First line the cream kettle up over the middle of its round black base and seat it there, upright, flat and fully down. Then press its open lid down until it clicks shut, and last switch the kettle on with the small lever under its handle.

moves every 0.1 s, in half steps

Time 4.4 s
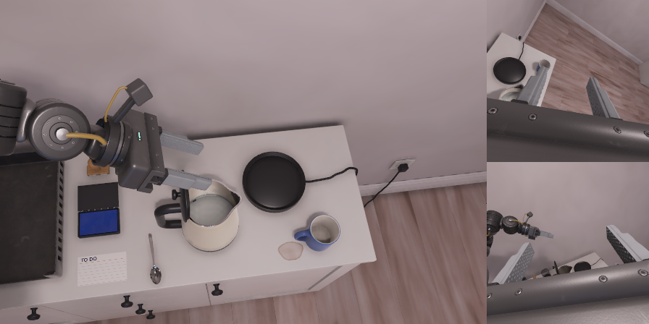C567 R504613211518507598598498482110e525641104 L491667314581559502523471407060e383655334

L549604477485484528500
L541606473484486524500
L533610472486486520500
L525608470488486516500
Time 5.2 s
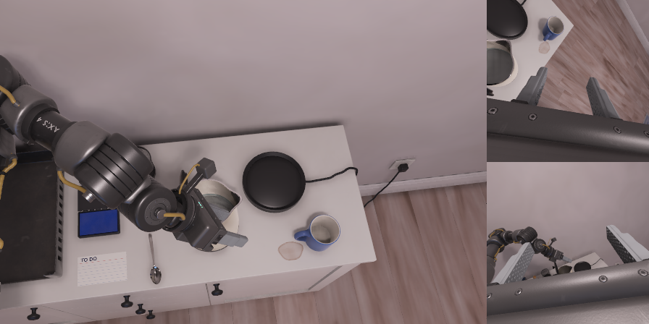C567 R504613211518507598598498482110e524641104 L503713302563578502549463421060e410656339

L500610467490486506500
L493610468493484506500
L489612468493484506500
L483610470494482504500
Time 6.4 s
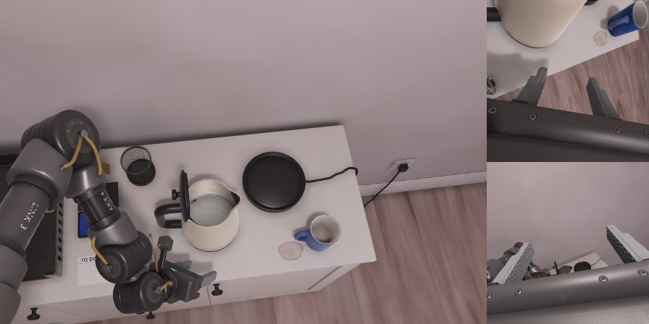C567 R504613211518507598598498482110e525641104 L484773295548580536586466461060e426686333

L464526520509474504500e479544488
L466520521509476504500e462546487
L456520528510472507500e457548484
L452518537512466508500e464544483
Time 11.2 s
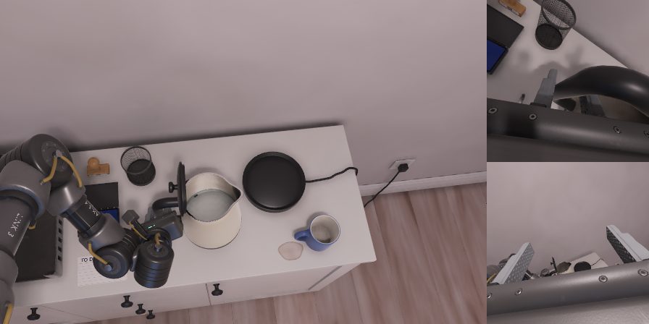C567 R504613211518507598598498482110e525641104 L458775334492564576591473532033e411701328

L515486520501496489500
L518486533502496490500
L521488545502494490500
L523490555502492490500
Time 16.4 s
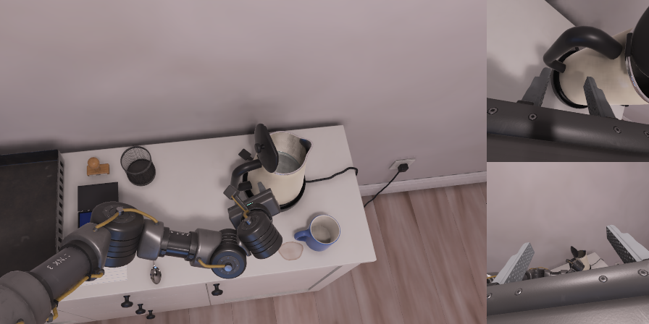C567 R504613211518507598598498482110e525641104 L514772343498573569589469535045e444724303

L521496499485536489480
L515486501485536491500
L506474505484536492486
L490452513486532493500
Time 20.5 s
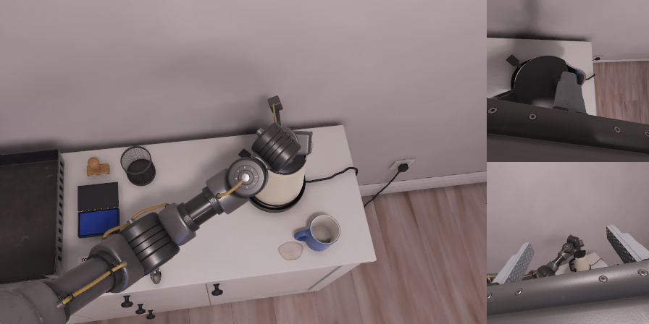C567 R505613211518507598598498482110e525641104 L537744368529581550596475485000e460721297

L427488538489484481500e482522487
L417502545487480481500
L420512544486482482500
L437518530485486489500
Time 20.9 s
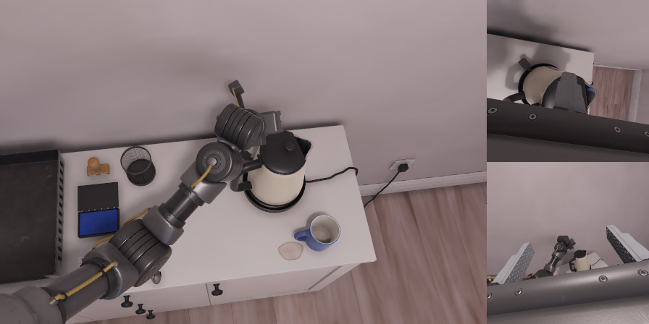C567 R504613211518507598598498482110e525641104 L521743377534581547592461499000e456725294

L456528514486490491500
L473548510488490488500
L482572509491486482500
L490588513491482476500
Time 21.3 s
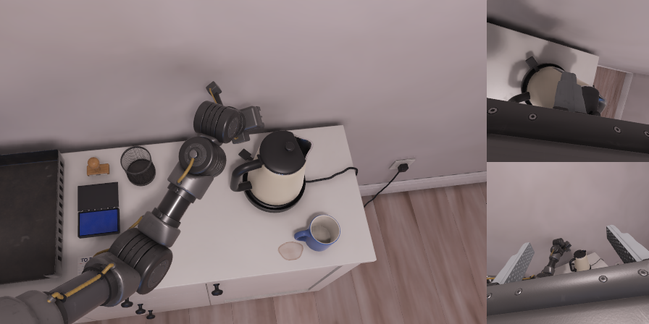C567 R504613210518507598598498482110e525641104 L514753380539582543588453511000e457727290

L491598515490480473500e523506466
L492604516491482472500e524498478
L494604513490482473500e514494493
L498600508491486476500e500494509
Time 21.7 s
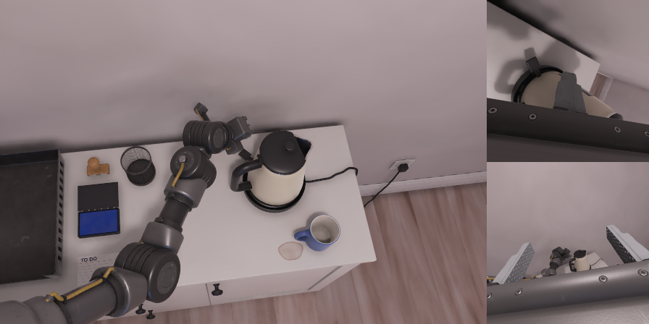C567 R504613211518507598598498482110e525641104 L512774383549576542575439525000e461727286

L499594506493488481500e490492522
L501574503496494489500e486494524
L503550499498496495500e488494521
L501526498e492498512
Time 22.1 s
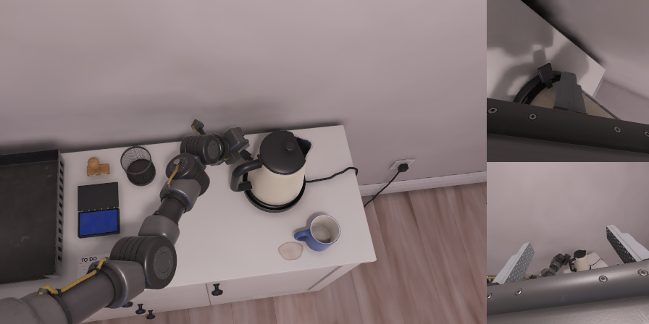C567 R504613211518507598598498482110e525641104 L513790384554573543567433531000e459726290

Le496500503
hold
L500498500
L500502500
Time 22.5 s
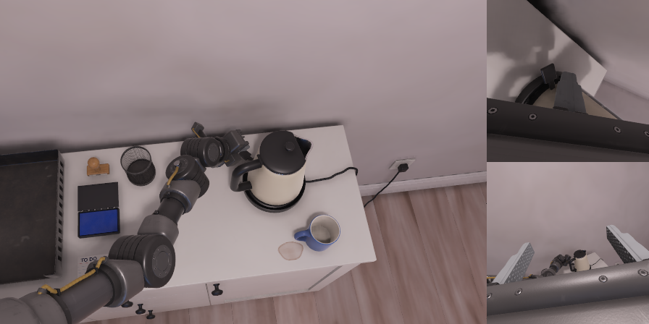C567 R504613210518507598598498482110e525641104 L513791383553573543567433532000e459726290

L499514502
L499524502
L500528500
L501526498
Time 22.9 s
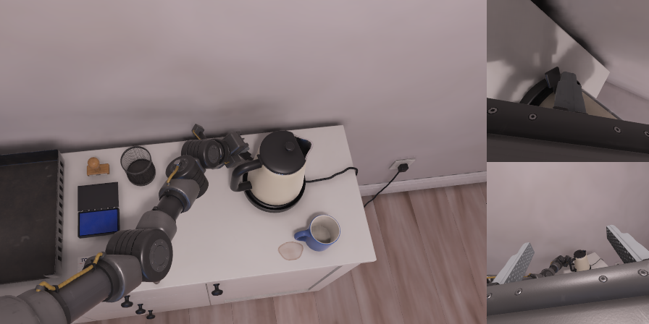C567 R504613211518507598598498482110e525641104 L513796383553573543567433532000e457725293

L500520500
L500516500
L500516500
L498516499
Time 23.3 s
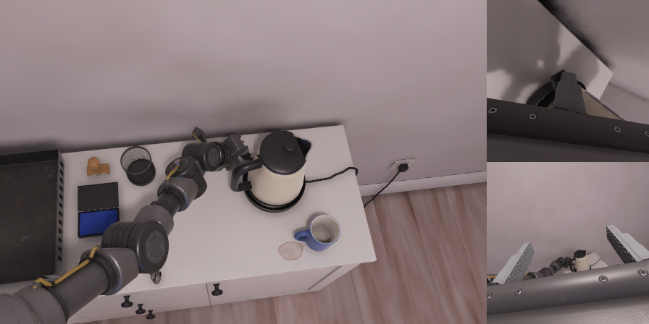C567 R504613210518507598598498482110e525641104 L513799383554573543566432531000e455723297

hold
L500506500
hold
hold
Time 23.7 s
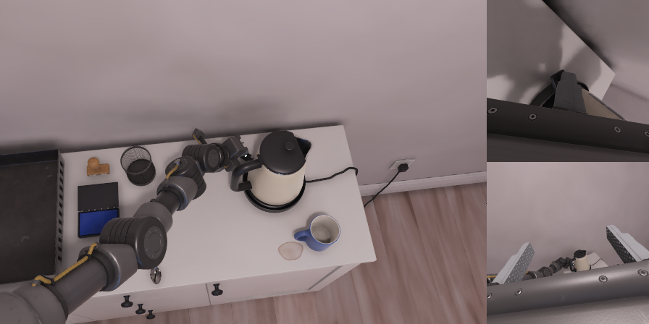C567 R504613211518507598598498482110e525641104 L512801383553573543567432532000e454722298

L493476501499498502500
L482452500496496503538
L457436497496490505500
L429434495493484506540
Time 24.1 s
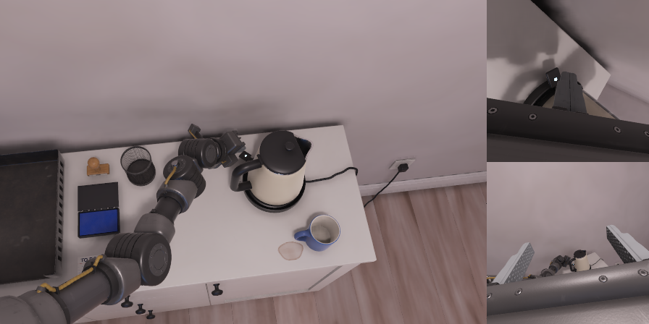C567 R504613211518507598598498482110e525641104 L508793384551575543567434535006e457728289

L409444497490480506540
L401454500489478508540
L410470499489478508540
L425482500490482506531
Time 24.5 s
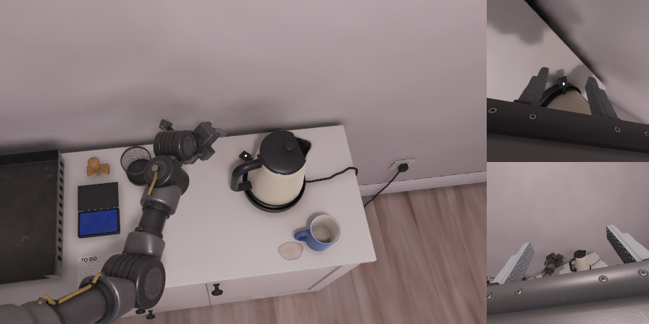C567 R504613210518507598598498482110e525641104 L489783383540580545564441549064e453734282

L458492500494490504500
L482496500
hold
hold
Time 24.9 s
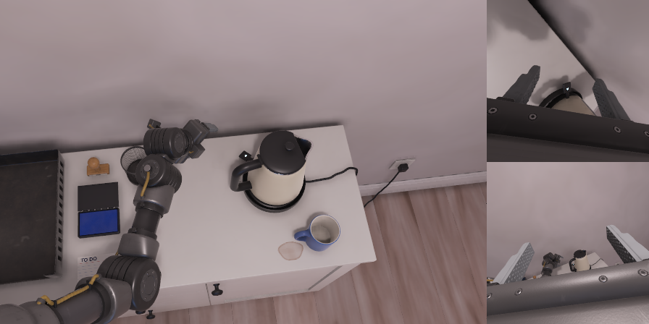C567 R504613211518507598598498482110e525641104 L484782382537582544562443554080e451735281

hold
hold
hold
hold
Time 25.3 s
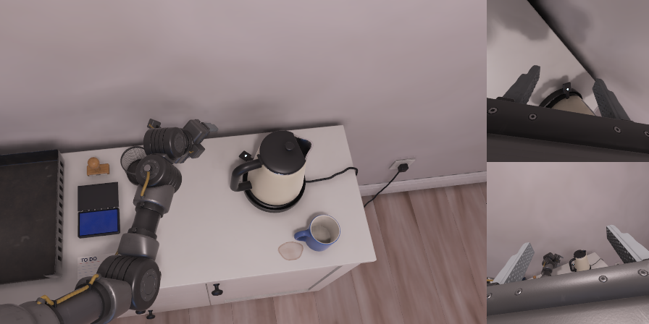C567 R504613211518507598598498482110e525641104 L484782383537582544562443554080e451735282

hold
hold
hold
hold
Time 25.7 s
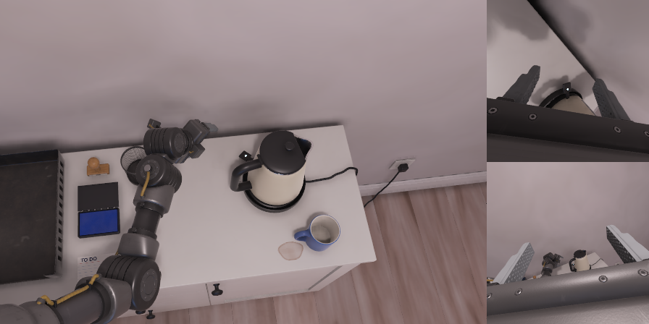C567 R504613211518507598598498482110e525641104 L484782383537582544562443554080e451735282

done
